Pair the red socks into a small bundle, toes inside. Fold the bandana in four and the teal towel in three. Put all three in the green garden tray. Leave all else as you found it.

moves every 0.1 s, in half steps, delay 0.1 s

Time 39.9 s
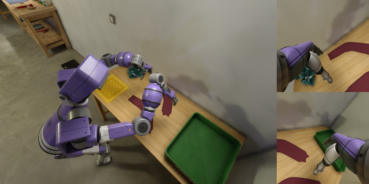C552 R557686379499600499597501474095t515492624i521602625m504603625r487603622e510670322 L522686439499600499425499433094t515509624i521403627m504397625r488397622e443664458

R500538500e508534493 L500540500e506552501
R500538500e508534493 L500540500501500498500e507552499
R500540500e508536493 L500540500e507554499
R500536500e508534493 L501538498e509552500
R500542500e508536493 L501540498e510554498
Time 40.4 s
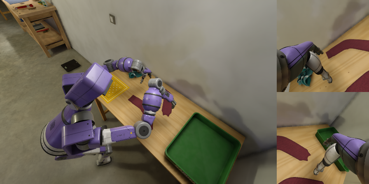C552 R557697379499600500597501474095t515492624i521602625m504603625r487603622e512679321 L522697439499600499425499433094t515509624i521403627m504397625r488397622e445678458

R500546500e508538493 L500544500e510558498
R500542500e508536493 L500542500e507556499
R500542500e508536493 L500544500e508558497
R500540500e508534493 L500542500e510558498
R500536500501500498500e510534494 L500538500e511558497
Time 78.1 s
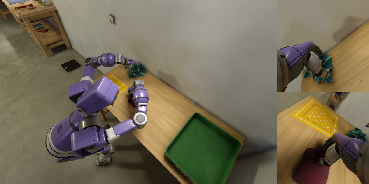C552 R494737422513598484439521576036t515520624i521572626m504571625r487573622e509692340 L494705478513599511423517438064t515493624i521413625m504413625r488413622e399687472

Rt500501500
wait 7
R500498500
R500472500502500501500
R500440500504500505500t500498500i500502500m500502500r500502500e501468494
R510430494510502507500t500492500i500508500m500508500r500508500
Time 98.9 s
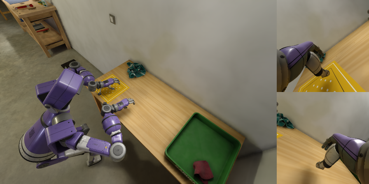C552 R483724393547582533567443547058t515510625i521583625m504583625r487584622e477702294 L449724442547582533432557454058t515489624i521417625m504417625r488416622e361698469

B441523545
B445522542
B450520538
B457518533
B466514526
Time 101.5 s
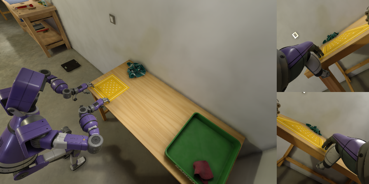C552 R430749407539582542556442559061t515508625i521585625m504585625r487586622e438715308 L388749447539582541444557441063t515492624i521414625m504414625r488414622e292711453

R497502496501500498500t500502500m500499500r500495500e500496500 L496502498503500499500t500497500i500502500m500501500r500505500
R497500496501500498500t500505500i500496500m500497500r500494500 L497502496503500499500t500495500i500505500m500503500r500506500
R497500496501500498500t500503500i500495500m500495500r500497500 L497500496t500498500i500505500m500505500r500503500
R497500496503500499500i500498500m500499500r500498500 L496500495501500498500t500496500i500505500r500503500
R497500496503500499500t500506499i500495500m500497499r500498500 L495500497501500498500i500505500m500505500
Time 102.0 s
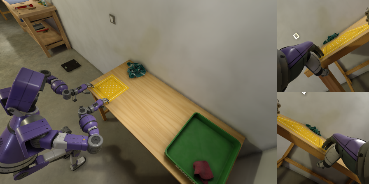C552 R429749406541580543555441559054t515514625i521583625m504584626r487579622e438715308 L388749446541580543444559442055t515486624i521416625m504415625r488420622e292712453

R496500495t500504500m500495500r500497500 L495500497501500498500t500496500i500505500m500505500r500504500
R496498495501502498500i500495500r500497500 L497500496503500499500i500505500m500505500
R497498496502502496500t500503500i500495500m500495500r500496500 L497500496503500499500t500496500i500505500m500505500r500504500
R497498496504500497500i500495500m500495500 L497500496501500498500i500505500m500505500
Rt500504500i500495500m500495500r500496500 L496500495501500498500t500497500i500505500m500506500r500504500
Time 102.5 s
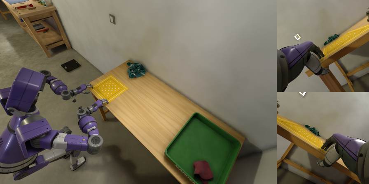C552 R429748405543579544554438557045t515518625i521578625m504579626r487576622e437716307 L387748445542579545446562443046t515482624i521421625m504420626r488424622e291712452

R496498498501500498500t500503500i500495500m500495500 L496500495501500498500t500497500i500505500m500506500
R496498498502500496500t500504500i500495500m500494500r500496500 L496500498503500499500t500496500i500505500m500506499r500504500
R496500495t500503500i500495500m500494500 L496500498503500499500i500505500m500506499r500503500
R497500496503500499500t500502500i500498500m500499500r500496500 L496498498501500498500t500496500i500506500m500506499r500505500
R497500496503500499500t500506499i500496499m500497499r500496500 L496498495501500498500t500496500i500506500m500506500r500503500
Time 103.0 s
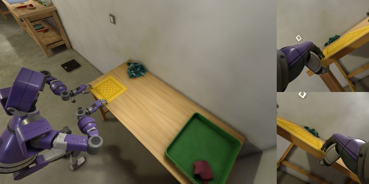C552 R428747404544577546553436556034t515523624i521572626m504573626r488571622e437716307 L386747444544577546447564444036t515477624i521426626m504425626r488429622e291713452

R497500496501500498500t500503500i500495500m500494499r500496500 L497498496501500498500i500506500m500505500r500504500
R497498496501500498500t500504500i500495500r500497500 L497500496503500499500t500496500i500506500m500505500r500503500
R497498496502500496500t500502500i500496500m500495500r500496500 L497500496504500497500t500496500i500507499m500506499r500505500
R497498496t500503500i500494500m500495500 L496500495t500496500i500507499m500506499
R495498497503500499500t500503500i500494500m500495500r500495500 L495498497501500498500t499496500i500508499m500506499r500505500
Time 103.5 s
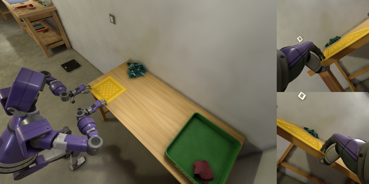C552 R427747403546575548552434555025t515528624i521568626m504568625r488565622e437717306 L385747443546575548448566446025t516472624i521432626m504432626r488435622e290714452

R496498498503500499500t500503501i500494500m500494500 L496498498501500498500t499496500m500505500
R497498496t499503500i500493499m500494499r500495500 L497500496503500499500t500496500i500506500m500505500r500504500
R497498496501500498500t499504500i500493499m500494499 L497500496503500499500t500496500i500505500m500505500
R497498496502500496500t500505499i500493499m500494499r500495500 L497498496501500498500t500496500i500507500m500506500r500505500
R496498498504500497500t500505500i500494500m500495500r500495500 L497498496501500498500t500496500i500508499m500506499r500506500
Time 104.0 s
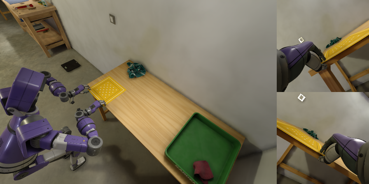C552 R426746402547574549551432553014t515532624i521561626m504561625r488559622e437717305 L384746443547573549449568447013t515466624i521438626m504438626r488441622e290714452

R497498496t500504500i500494500m500495500r500495500 L497498496t500495500i500509499m500506499r500506500
Rt500503500i500494500m500495500r500495500 L497500496503500499500t500495500i500509499m500506499r500506500
R498498499t500504500i500492499m500494499r500495500 L498500499t500495500i500509499m500505500r500506500
Rt500504500i500491498m500494499r500495500 L500500500t500495500i500504498m500505500r500505499
R500500500t500504500i500491497m500494499r500495500 Lt500494500m500506500
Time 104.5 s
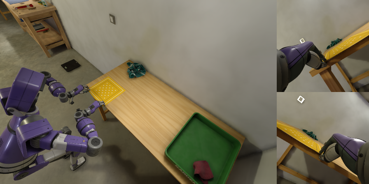C552 R425745402548572550550431552002t515538624i521556627m504556626r487552622e437718305 L383745442548571551451570448001t515460625i522444627m504445626r488450622e290715452

R502500501t500505500i500496499m500494500 L502500501t500494499m500506499
R502500501t500506500i499497499m500494499 Li499503499m500502499r500501500
R502500501t500507499m500498499 L501500503t501493497i499507498m500504497
R502500501t500506498i499494498m500496498 L499498502t501491497i499509498e501492503
R500498500t501510496i499491497m500494497
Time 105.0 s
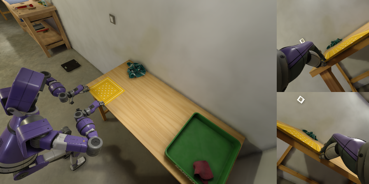C552 R425744402548572550550431552000t515540626i521553626m504552627r487547622e437718305 L383744442548572551450570448000t515458625i521445626m504446626r488453621e290715452

Rt501510496 L500496500t501491497
R500498500
hold
hold
hold
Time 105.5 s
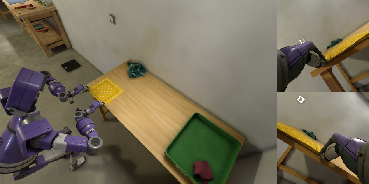C552 R425744402548572550550431552000t515539625i521551626m504550626r487547622e437717305 L383744442548572551450570448000t515458625i521447626m504449625r488453621e290714452

hold
R503500499 L502500501
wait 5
R504474506e507482508 L507474504
R508446511e510468512 L512448506497500501500
R511426517497500501500e511460513 L517428511
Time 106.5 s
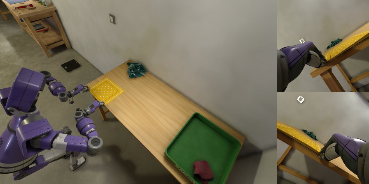C552 R426740403548572550550431552000t515540625i521551626m504549625r487547622e438714306 L385740443548572550450570448000t515458625i521447626m504449625r488453621e291711453

R515420519e511456513 L519420516498500504500
R519410523496500503500e512448515 L522410523495500504500
R525404526495500504500e511444517 L525404526495500504500
R526400529495500506500e509444518 L527400527495500504500
R526398529495500506500e507442522 L528398528495500506500
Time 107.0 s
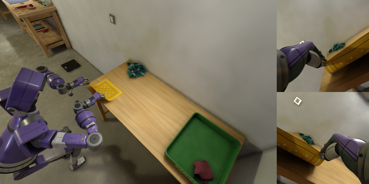C552 R431720408546575548551433554000t515540625i521551626m504549625r487547622e440704309 L389720447546575548449566446000t515458625i521447626m504449625r488453621e292700455

R527398527495500506500e503438520 L528398528495500506500
R528396528495500506500 L527396527493500505500
R527394527495500506500 L525394526493500505500
R526398524492500507500 L525398526492500507500e524442492
R526394524491500509500 L525394526492500507500
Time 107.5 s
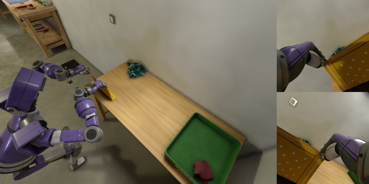C552 R437693415542580544555440558000t515540625i521551626m504548625r487547622e441689316 L396694454542580544445560442000t515458625i521447626m504449625r488453621e297685454

R524396524491500509500 L523394525491500509500
R521394524491500509500 L523394525491500509500
R519400523492500507500e479436536 L522400523492500507500e536440478
R513438514495500504500 L513440514495500504500
L504476505
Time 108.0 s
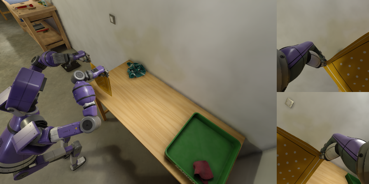C552 R443666421535586536559450563000t515540625i521551626m504548625r487547622e437673326 L402666460535586536441550437000t515458625i521447626m504449625r488453621e305669450

R502498501
hold
hold
hold
R500502500
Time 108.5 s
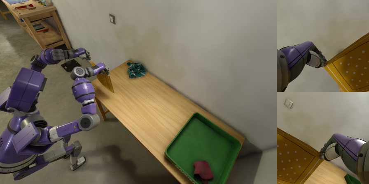C552 R444663422534587536560450563000t515540625i521551626m504548625r487547622e436671327 L403663461534587536440550437000t515458625i521447626m504449625r488453621e306667450

hold
hold
hold
hold
hold
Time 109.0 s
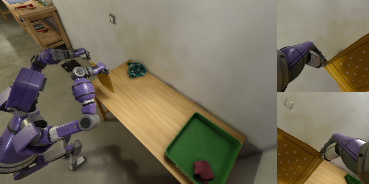C552 R444663422535587536560450563000t515540625i521551626m504548625r487547622e436671327 L403663461534587536440550437000t515458625i521447626m504449625r488453621e306667450

hold
hold
hold
B501501496
B504503489
B507506479
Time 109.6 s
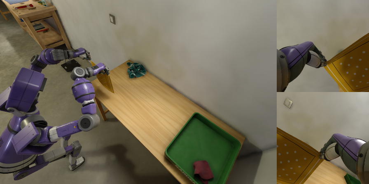C552 R444663421535587536560450562000t515540625i521551626m504548625r487547622e436671327 L404663461535587536440550438000t515458625i521447626m504449625r488453621e307667450

B509509469
B512512460
B514514451
B517516444
B519518436
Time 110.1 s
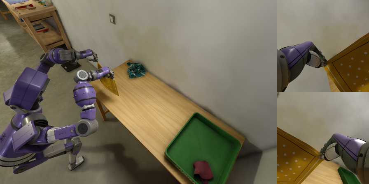C552 R456663410539587531568450554000t515540625i521551626m504548625r487547622e436671319 L421663455539587531432550446000t515458625i521447626m504449625r488453621e322667456

B521520430
B523521426
B525522420
B525523417
B526523415
